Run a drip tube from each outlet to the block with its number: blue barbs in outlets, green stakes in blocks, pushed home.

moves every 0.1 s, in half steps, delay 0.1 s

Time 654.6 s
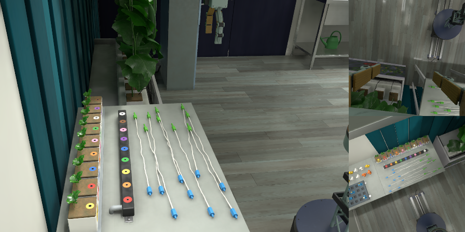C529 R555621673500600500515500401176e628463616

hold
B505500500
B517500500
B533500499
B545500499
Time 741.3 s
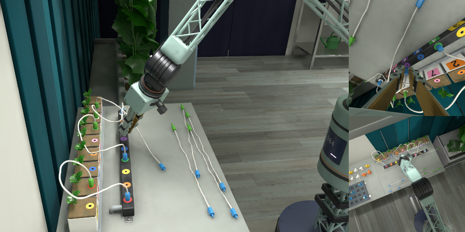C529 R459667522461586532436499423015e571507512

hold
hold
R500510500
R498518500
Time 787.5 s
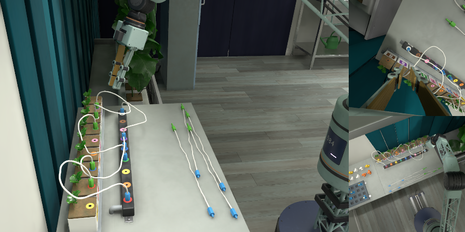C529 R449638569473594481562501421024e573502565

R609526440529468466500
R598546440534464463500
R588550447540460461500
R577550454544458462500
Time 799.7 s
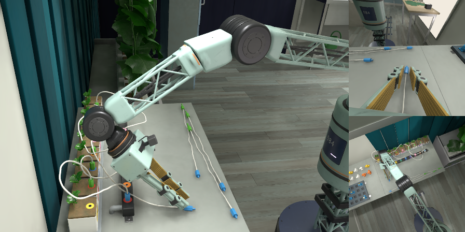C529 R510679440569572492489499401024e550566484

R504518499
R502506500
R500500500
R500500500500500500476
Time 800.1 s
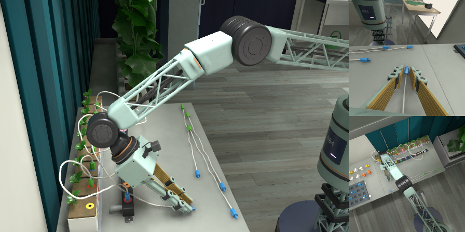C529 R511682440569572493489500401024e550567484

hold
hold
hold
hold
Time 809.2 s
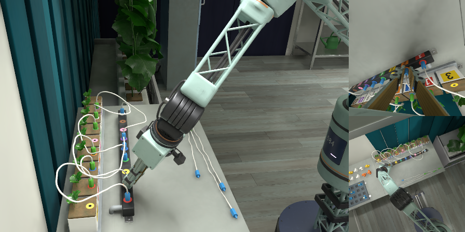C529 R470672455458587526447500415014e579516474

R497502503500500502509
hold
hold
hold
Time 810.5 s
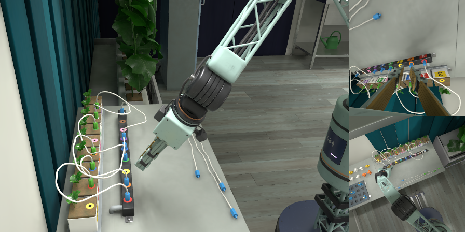C529 R484649459453583529471517406024e596493479

R541498622549462473500
R535514629550464471500
R532522626548466469500
R532526626548468467500
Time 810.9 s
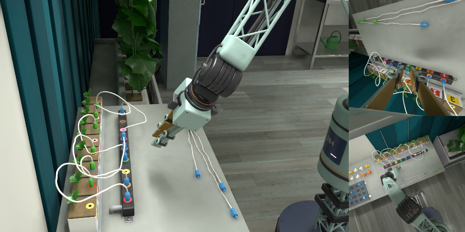C529 R493649484456580542505549413024e595490485

R531528624547468464500
R533530622546468462500
R531530624546470460500
R531532622543472458500
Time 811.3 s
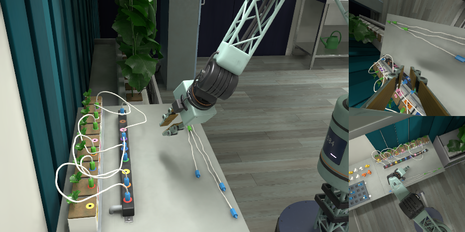C529 R500654509463575556539567437024e589494491

R533532622541472457500
R533532622540472455500
R533532622539474451500
R530532620537476450500
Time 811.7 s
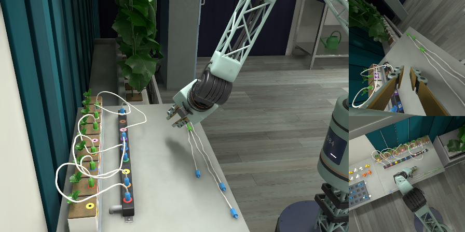C529 R506660534472568568571562467024e581500497

R533534622534476448500
R533532622532478449500
R533532624532478447500
R531532622530480445500
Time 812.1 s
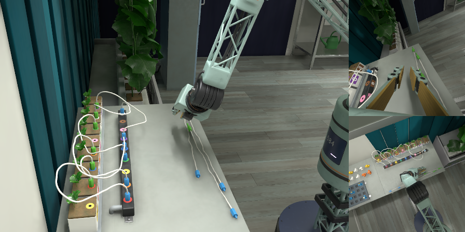C529 R512666556481561577591540491024e573506504

R527536615526484448500
R520540598519492460500
R513534569512496474500
R506522540507500488500
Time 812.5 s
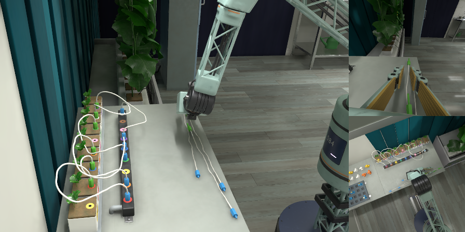C529 R518673579492552585600506506024e563517515

R502510516
R501506504502500500500
hold
hold
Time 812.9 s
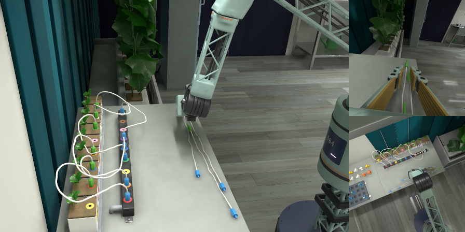C529 R519676584494550586600500507024e560522517

hold
R497502530
R494504559
R492514576
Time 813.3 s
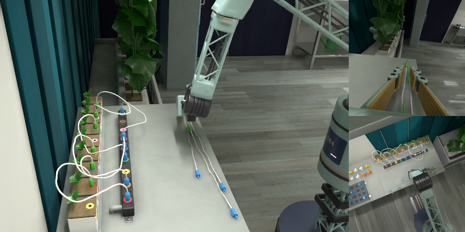C529 R518676588494550587600500507024e559522522

R494522565
R496528542
R499528521
R499518504
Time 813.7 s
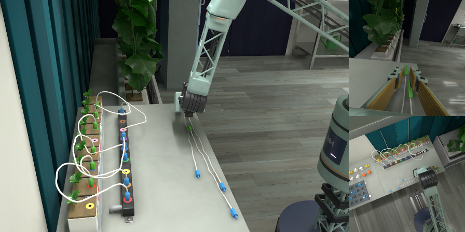C529 R517681600495550586600500506024e556526529

hold
R500500500
R500500500500500500476
hold
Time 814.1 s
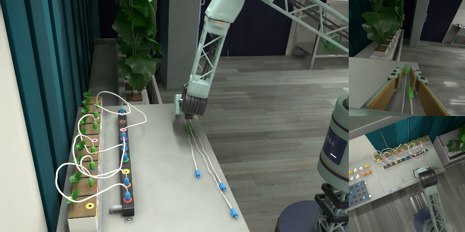C529 R517683600494550586600500506024e555527529

hold
hold
hold
hold
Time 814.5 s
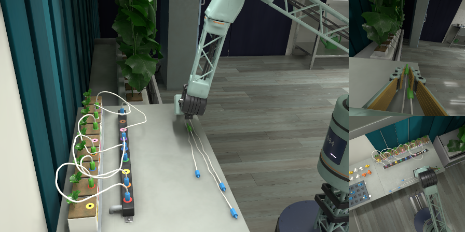C529 R517683600495550587600500506015e555527530

hold
hold
R496486499496502501500
R489472499492506500500
R472458497477516500500
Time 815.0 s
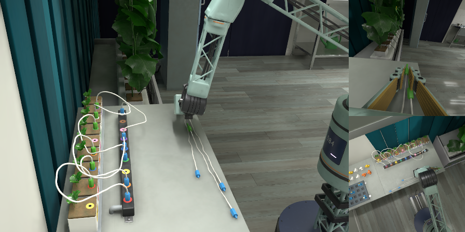C529 R517682600495550586600500506015e555526530

R453454495463526499500
R438456493453534502500
R428462491450534506500
R424466492449534511500
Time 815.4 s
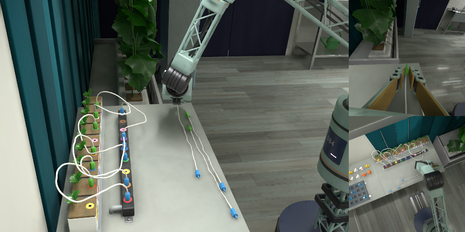C529 R507672598511570570599499486015e563513541

R422464493450534515500
R418464492449534519500
R415464490448536523500
R415464490449536527500
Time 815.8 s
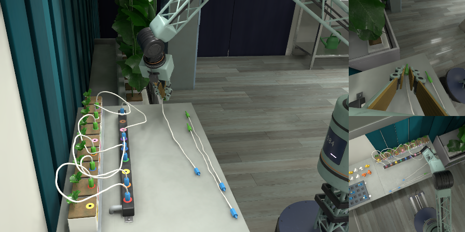C529 R490664596517591539592499461015e565511556

R413462489450536529500
R413464489451538533500
R413464491453538536500
R407462490456538540500
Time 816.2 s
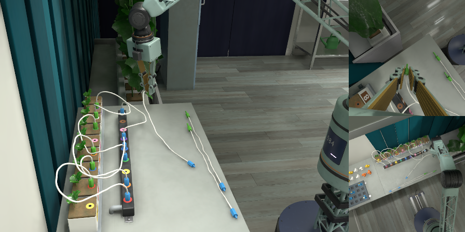C529 R472657594505600504578499438015e568511570

R398458488457538544500
R386460488463536542500
R376464490470530538500
R369480488478526534500
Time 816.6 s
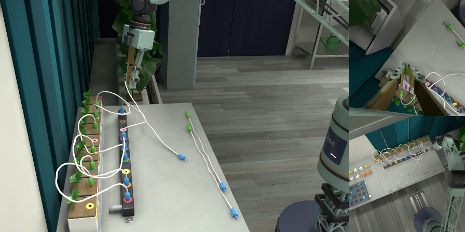C529 R451648591477595481560499420015e569512578

R371502487481524532500
R396516489486518526500
R432526492492510518500
R466522496
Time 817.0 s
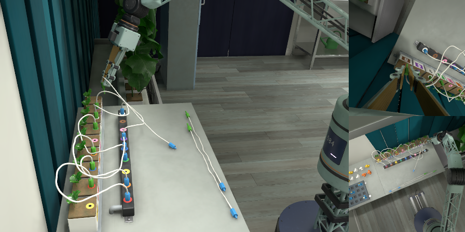C529 R427648589460588476549498413015e563523580

R485514500
R496508501499502502500
hold
hold
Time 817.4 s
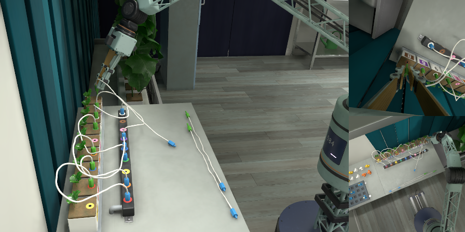C529 R424651589456586475547499412015e562524580

hold
R500508500
R500518500
R500522500500500502500
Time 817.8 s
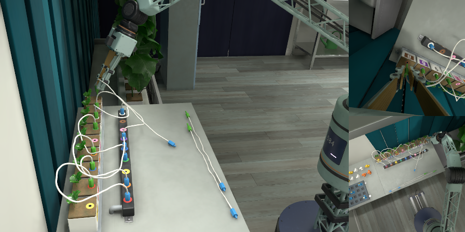C529 R424653589456586475547499412015e562525580

R500520500
R502524500
R500534500
R500538500502500500500
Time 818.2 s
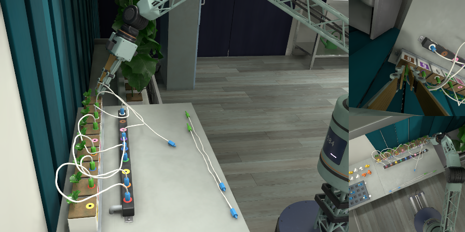C529 R424658589456586475548499412015e561527581

R500536500504500499500
R500534500503500497500
R500532500503500495500
hold
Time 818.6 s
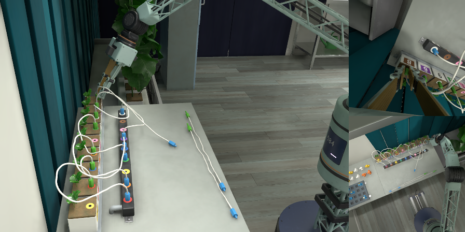C529 R424662589455586476548500412015e560529581

hold
R500514500501502498500
R500504500500502500500
hold
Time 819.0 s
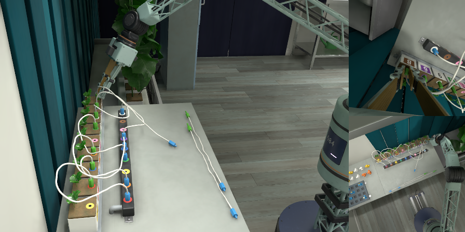C529 R424662589455586476547500412015e560529581

R500502500
hold
hold
hold
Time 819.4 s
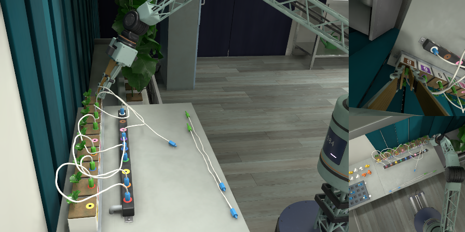C529 R424662589455586476547500412015e560528580

R500502500500500500510
R500502500500500500509
hold
hold
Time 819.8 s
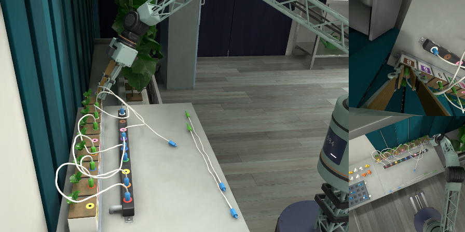C529 R424662589455586476547500412024e560528581

R505492503
R512478507
R528448512503504495500
R546418517507510486500
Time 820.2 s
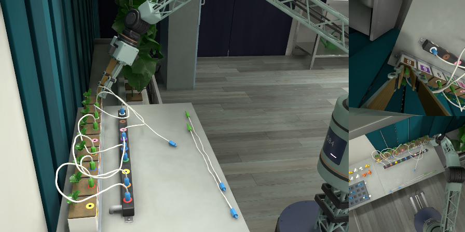C529 R427657590455586477546500411024e562524580

R561396512511516477500
R573392502512520472500
R581412478513522468500
R587446445512522466500
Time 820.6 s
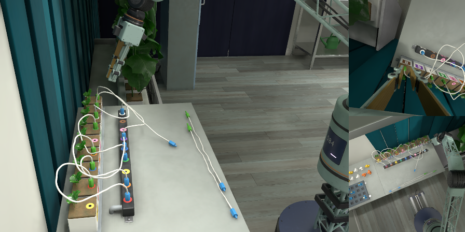C529 R442636590467593488534500406024e572506573

R589492418511524462500
R588526406510526458500
R582550407511532452500
R575560411509536446500
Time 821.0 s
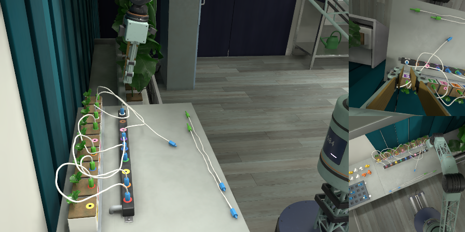C529 R459639572490600498515500401024e572503559

R568562419504538441500
R561560429499538440500
R554558437496538441500
R553556439492538444500
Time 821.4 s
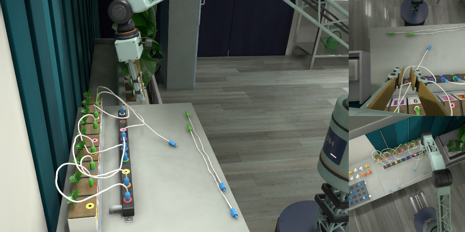C529 R472651557528596497487501401024e557523551

R551558442486538446500
R551558442482538445500
R549560442478538446500
R549564442474540447500
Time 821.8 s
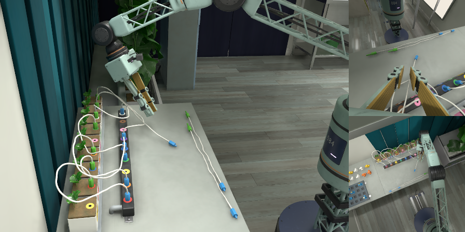C529 R482663545556580477461501408024e545552554

R547562449474538453500
R541560459476530463500
R531548469481522474500
R516532483488512486500
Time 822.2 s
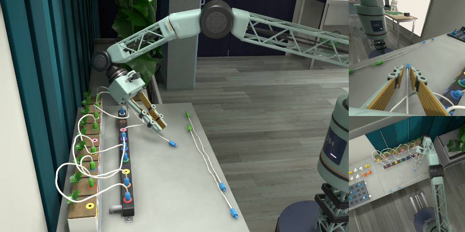C529 R490673537567560456444501417024e540570560

R507516494
hold
hold
hold
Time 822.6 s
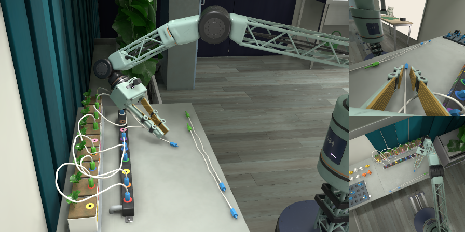C529 R491676535567556452441500419024e539576562

hold
R518502489
R538504478500502500500
R545510472
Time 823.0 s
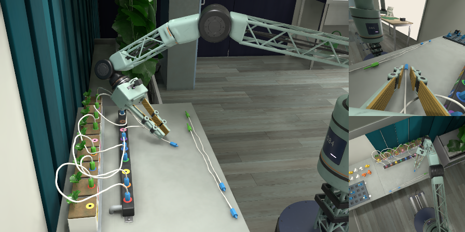C529 R495677533567556451441500419024e540571561

R536520479500502500500
R523528484
R513528493
R503518497
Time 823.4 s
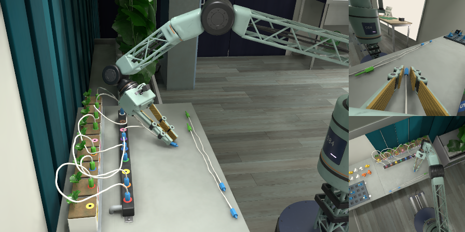C529 R501681530567555450440500420024e541567560

hold
R500500500
R500500500500500502476
hold
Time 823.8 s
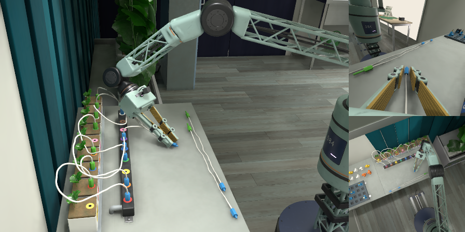C529 R501683529567556450440500420024e541568560

hold
hold
hold
hold
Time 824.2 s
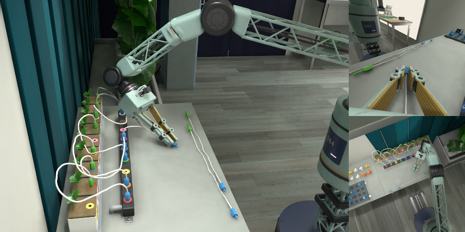C529 R501683529566556450440500420013e541567560

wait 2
R498488500502500501500
R495474503506500507500
R486462510516500521500
R475460517525500533500
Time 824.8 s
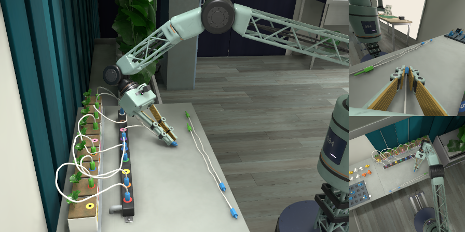C529 R500680530564559452440500420013e543559559

R465454523531500542500
R455450526535500543500
R452444529536500545500
R450442531538500546500
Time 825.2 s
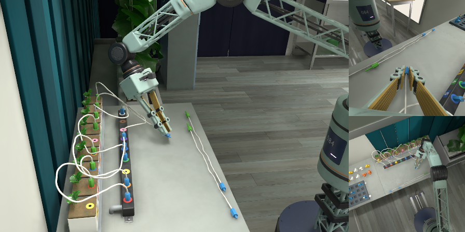C529 R492670535545582465439500421013e553531554

R449440534539500548500
R445442535542500551500
R441450535544500553500
R443464535544502553500
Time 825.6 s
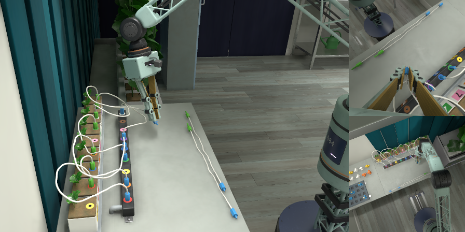C529 R481658542514598489438500421013e568506545

R443480535544502551500
R452496529537500542500
R458506523529500532500
R464516519523500527500
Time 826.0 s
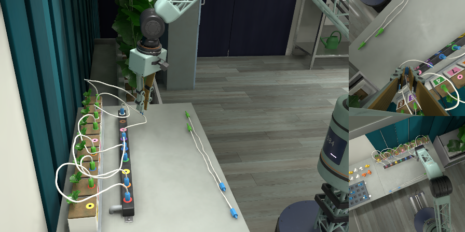C529 R471655549483597515438501422013e575497537

R466518521523502525500
R466522519520502524500
R463526516520500522500
R463530516517500520500
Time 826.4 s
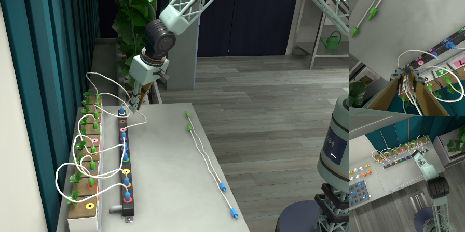C529 R463659553468591528437502423013e573500533

R462532514517500520500
R466532511512500516500
R470532503509500510500
R482522502
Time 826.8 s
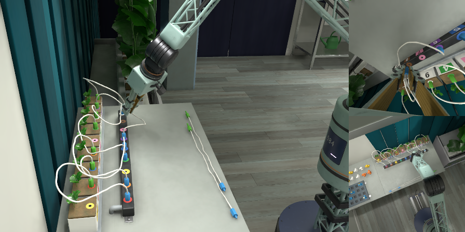C529 R456665555459584536436502423013e568506530

R492510500
R498502500
R498502500
hold
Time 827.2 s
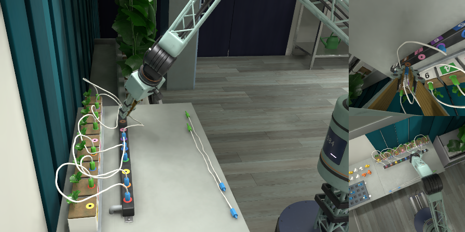C529 R454667555457582537436502423013e567508530

hold
hold
R500508500
R498516500
